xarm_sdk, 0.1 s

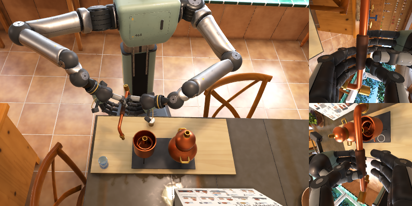R 486 -217 1165, 22 60 -77, -27 -72 -64, 42, tips 0 -30 145, 23 29 146, 0 29 146, -23 29 147. L 469 -187 1149, -32 -88 -35, -13 -33 94, 16, tips 0 18 144, 23 -16 147, 0 -16 146, -23 -12 147. Base. Camera 1147 -277 2164, -54 18 -82, 24 97 5
right.set_servo_cartesian([486.0, -217.5, 1164.9, -140.4, 0.4, -20.6])
right.set_gripper_position(282)
right.move_thumb(0.0, -30.4, 145.1)
right.move_index(23.0, 28.8, 146.5)
right.move_middle(0.0, 29.2, 146.4)
right.move_ring(-23.0, 28.6, 146.9)
left.set_servo_cartesian([468.7, -186.9, 1148.7, 110.5, -0.6, -20.4])
left.set_gripper_position(107)
left.move_thumb(0.0, 17.9, 144.2)
left.move_index(23.0, -15.8, 146.5)
left.move_middle(0.0, -15.6, 146.3)
left.move_ring(-23.0, -11.8, 146.6)
base.move(0.0, 0.0, 0.0)

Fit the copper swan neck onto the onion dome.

right.set_servo_cartesian([488.7, -210.1, 1154.9, -140.4, -0.2, -21.1])
right.move_thumb(0.0, -30.6, 145.1)
right.move_index(23.0, 28.9, 146.4)
right.move_middle(0.0, 29.3, 146.4)
right.move_ring(-23.0, 28.8, 146.8)
left.set_servo_cartesian([468.7, -187.0, 1149.1, 110.5, -0.7, -20.4])
left.set_gripper_position(9)
left.move_thumb(0.0, -7.1, 131.8)
left.move_index(23.0, 0.0, 139.8)
left.move_middle(0.0, -1.7, 141.2)
left.move_ring(-23.0, 2.2, 140.6)
base.move(0.1, 0.1, 0.0)
